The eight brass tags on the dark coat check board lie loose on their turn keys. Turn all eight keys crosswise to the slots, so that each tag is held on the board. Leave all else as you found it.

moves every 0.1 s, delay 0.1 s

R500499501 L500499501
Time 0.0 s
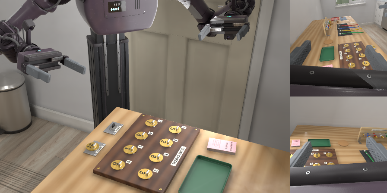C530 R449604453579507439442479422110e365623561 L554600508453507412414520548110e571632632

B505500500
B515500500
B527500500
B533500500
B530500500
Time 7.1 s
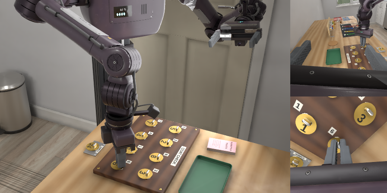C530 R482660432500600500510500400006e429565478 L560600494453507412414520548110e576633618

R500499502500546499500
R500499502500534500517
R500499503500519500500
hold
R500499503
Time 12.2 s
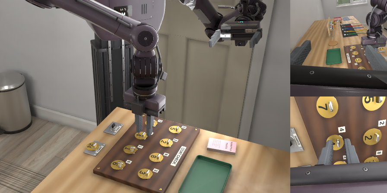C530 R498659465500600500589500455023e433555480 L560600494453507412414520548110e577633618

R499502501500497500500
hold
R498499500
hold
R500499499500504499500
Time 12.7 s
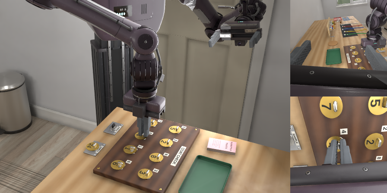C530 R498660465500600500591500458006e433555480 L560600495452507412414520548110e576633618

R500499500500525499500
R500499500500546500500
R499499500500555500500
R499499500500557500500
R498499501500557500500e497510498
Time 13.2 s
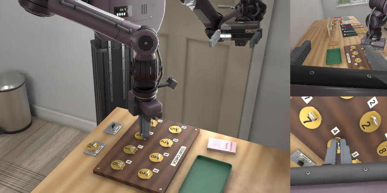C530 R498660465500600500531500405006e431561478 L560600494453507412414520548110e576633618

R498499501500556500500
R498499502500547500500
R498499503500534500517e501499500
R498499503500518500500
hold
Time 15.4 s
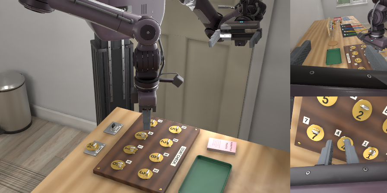C530 R501654472500600500524500403023e434555480 L560600494452507412414520548110e576633618

R510506524500448500500
R505510515500452500500
R501512507500465500500
R500510502500480499477
R499506501500491499500
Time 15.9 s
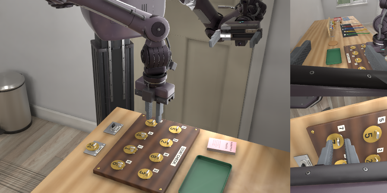C530 R505659481500600500588500453023e440553481 L560600494453507412414520548110e577633618

hold
hold
R499499500500500500500
hold
R499499500500504500500
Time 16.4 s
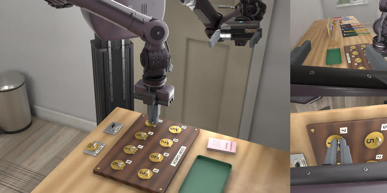C530 R505660481500600500590500457006e440553481 L560600495452507412414520548110e577633618

R499499500500524500500
R499499500500546500500
R499499500500555500500e497512496
R499499500500557500500
R499499501500558500500
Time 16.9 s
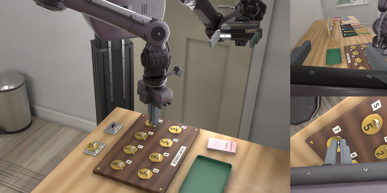C530 R505660481500600500542500409006e438558479 L560600494453507412414520548110e577632618

R499499501500556500500
R499499501500546499500
R499499502500534499517
R499499502500518500500
R499499502501505500500
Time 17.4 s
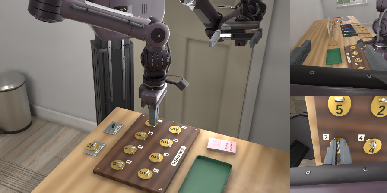C530 R505660481500600500458500409006e436564478 L560600494453507412414520548110e576633618

hold
hold
hold
R499499500500498500500
R500493500500487500500
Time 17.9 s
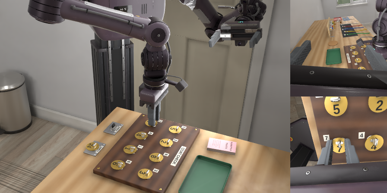C530 R505659481500600501457501410023e436564478 L560600494453507412414520548110e576633618

R503486499499474500500
R513485494499461499500e515482506
R524489489500451500500e526483508
R530495485500447500500e534488510
R532500485500447500500e537492512
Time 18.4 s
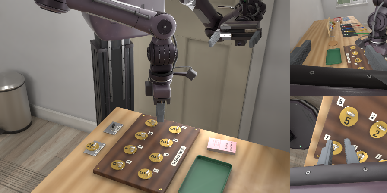C530 R514654477500600500524500403023e447556482 L560599495453507412414520548110e576632618

R525505488500448500500e532495512
R515509493500452499500e523496510
R505511497500465499500e513500505
R500510499499479499477
R498507500500490499500
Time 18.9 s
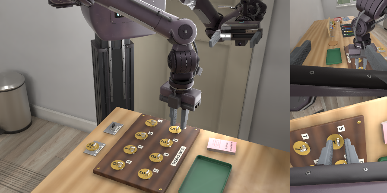C530 R524658472500600500588500452023e457555486 L560599495453507412414520548110e576632618

R498502501500497500500
hold
hold
hold
R500499501500504499500
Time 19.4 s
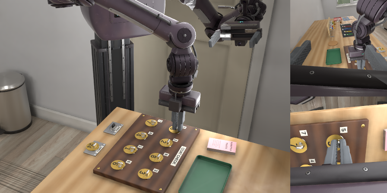C530 R523660472500600500590500457006e458555486 L560600494452507412414520548110e576632618

R500499501500524500500
R500499501500546500500
R500499501500556499500
R500499501500558499500
R500499501500558499500
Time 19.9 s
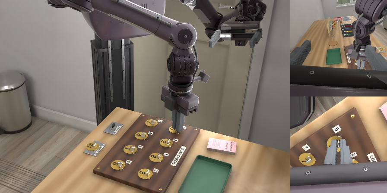C530 R523660472500600500542500409006e455561483 L560600494453507412414520548110e576632618

R500499501500556499500
R500499501500547499500
R500499501500535499517e502499501
R500499501500520499500
hold
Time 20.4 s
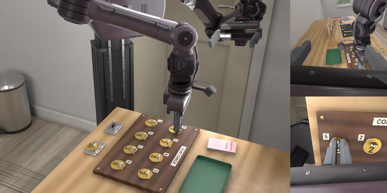C530 R523660472500600500459500409006e454564482 L560600494453507412414520548110e576633618

hold
hold
hold
R498498501500498500500
R498492499500488500500
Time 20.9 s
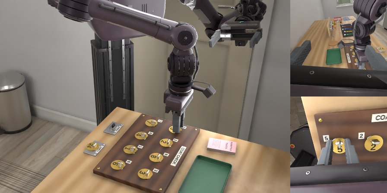C530 R524659472500600500459500409023e454564482 L560600494453507412414520548110e576633618

R497486496500475500500
R492486488500461500500
R488489479500451500500
R485494472500447500500
R484500470500446500500
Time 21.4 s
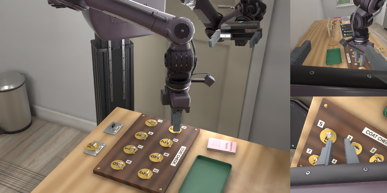C530 R519654463500600500534500406023e452556483 L560600495452507412414520548110e576633618

R488506477500448500500
R492510486500452499500
R496511494500464499500
R498510499500479500477
R498506502500491500500
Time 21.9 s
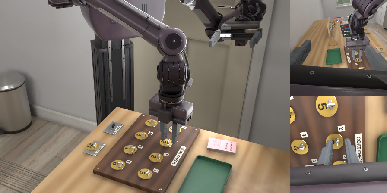C530 R516659456500600500589500455023e454554485 L560600494453507412414520548110e576633618

R498502501
hold
R499499501500500500500
R499499501
R500499501500504500500
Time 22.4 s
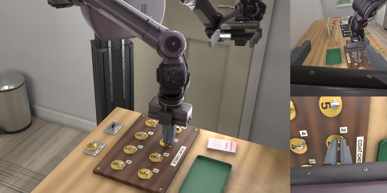C530 R515660456500600500590500457006e454554485 L560600494452507412414520548110e576633618

R500499501500524500500
R500499501500545500500
R500499501500555500500
R500499501500558500500e496515495
R500499501500558500500
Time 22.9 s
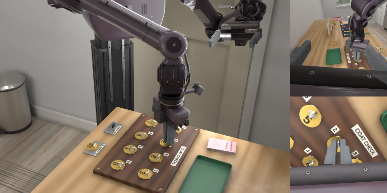C530 R516660456500600500532500405006e452560482 L560600494453507412414520548110e576633618

R500499501500556500500
R500499501500547499500
R500499501500535499517
R500499501500519500500
R500499501500506500500
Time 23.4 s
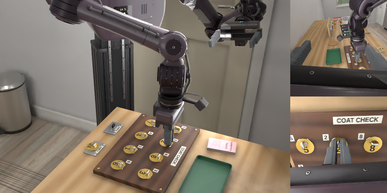C530 R516660456500600500458500409006e450566481 L560600494453507412414520548110e576632618

R500499501500501499500
hold
hold
hold
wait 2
R497492500500488500500
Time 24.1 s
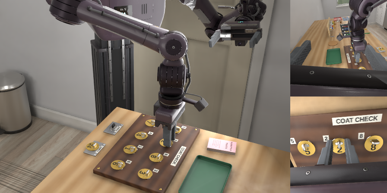C530 R516660456500600500457500410023e450566480 L560600494453507412414520548110e576633618

R496485497500473500500
R492485488500460500500
R488490479500451500500e503483505
R485495472500447500500e506485506
R485500470500446500500e506494504
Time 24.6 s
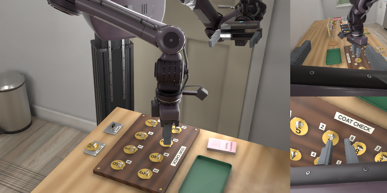C530 R512654449500600500524500403023e450557483 L560600495453507412414520548110e576633618

R488505477500448499500e506502501
R492510486500452499500e507504501
R495512495499465500500
R498510500499479500477
R499505501500490500500
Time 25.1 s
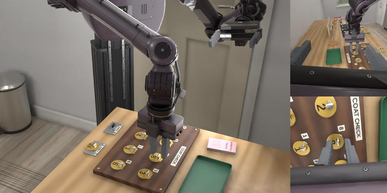C530 R508659440500600500588500453023e452557483 L560600494453507412414520548110e576633618

hold
hold
hold
hold
R499500501500504500500
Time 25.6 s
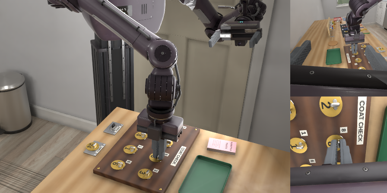C530 R508659440500600500590500457006e453558483 L560600494452507412414520548110e576633618

R499500501500524500500
R499500501500546500500
R499500501500555500500
R499500501500557500500
R499500501500558500500
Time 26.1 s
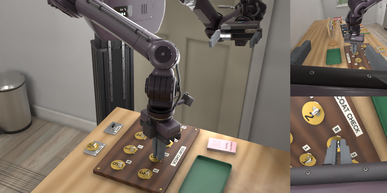C530 R508659440500600500542500409006e451563481 L560600494453507412414520548110e576633618

R499500501500555500500
R499500501500546500500
R499500501500534499517
R499500501500518499500
R499500501500506500500
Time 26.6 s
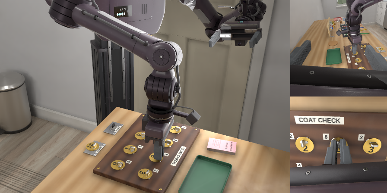C530 R508659440500600500459500409006e449568480 L560600494453507412414520548110e576633618

hold
hold
R498499501
R498498501499498500500
R498492500499487500500
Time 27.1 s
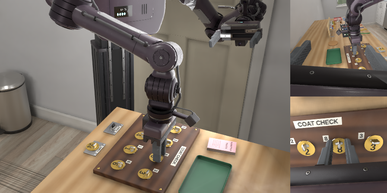C530 R508660440500600500457500410023e449568480 L560600494453507412414520548110e576633618

R497486497500474500500
R493485488500461500500
R488489479500451500500
R485494472500447499500
R484500471500446499500
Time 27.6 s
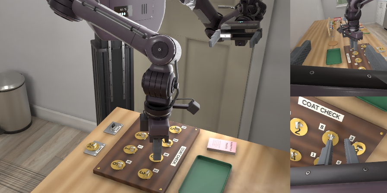C530 R505654433500600500524500403023e451562482 L560600495453507412414520548110e576633618

R487506478500448500500
R492509487500452500500
R496511495500465500500
R498511499499479500477
R498507501499490500500
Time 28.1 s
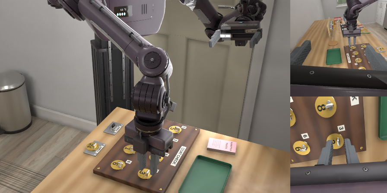C530 R500658423500600500588500452023e456563483 L560600494453507412414520548110e576633618

hold
hold
hold
hold
R499499501500504500500
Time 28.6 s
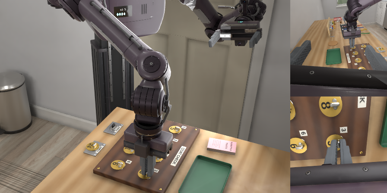C530 R500660423500600500590500457006e455563483 L560600494452507412414520548110e576633618

R499499501500524500500
R499499501500546499500
R499499501500555499500
R499499501500557499500
R500499501500558500500
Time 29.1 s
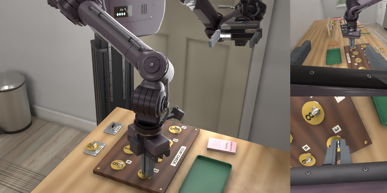C530 R500660423500600500542500409006e455568482 L560600494453507412414520548110e576633618

R499499501500556500500
R499499501500547499500
R499499501500535499517
R499499501500519499500
hold
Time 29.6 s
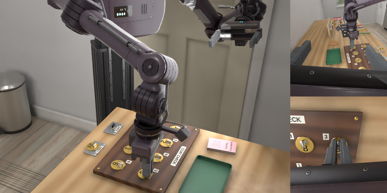C530 R500660423500600501459500409006e457573482 L560600494453507412414520548110e576633618

hold
hold
hold
hold
hold
R498499503
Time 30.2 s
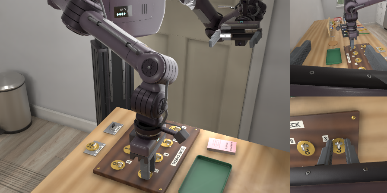C530 R500660423500600501457501410023e457573482 L560600494453507412414520548110e576633618

R497499503
hold
hold
hold
R499490502499500500500
R498482503497500499537
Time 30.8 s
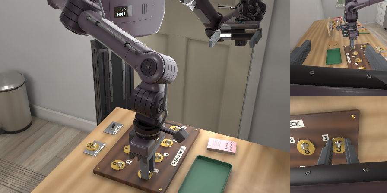C530 R500659423500600500457500410023e455572482 L560600494453507412414520548110e576633618

R497476504493500497500
R496472503489500494500e454485490
R497467503486500492540
R497461504483500490540
R497457505481500489540
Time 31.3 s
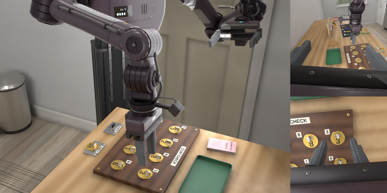C530 R499644424510598481456487411060e428562478 L560600494452507412415520548110e576633618

R497462506483500490540
R498471506486499492528
R499484503492499495500
R499495501
hold
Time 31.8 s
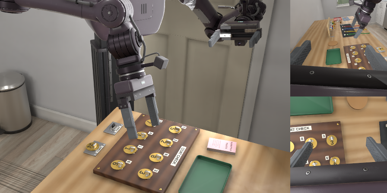C530 R498628426524587457454471416110e413559481 L560599495452507412414520548110e576632618

hold
hold
hold
hold
R500500501
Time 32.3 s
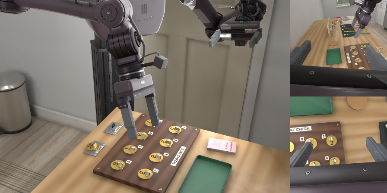C530 R498628426524587457454472416110e413559481 L560600494453507412414520548110e576632618

hold
hold
hold
R499499501
hold
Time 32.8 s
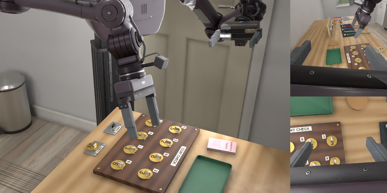C530 R499628426524587458454472416110e413559480 L560600494453507412414520548110e576632618

hold
hold
hold
hold
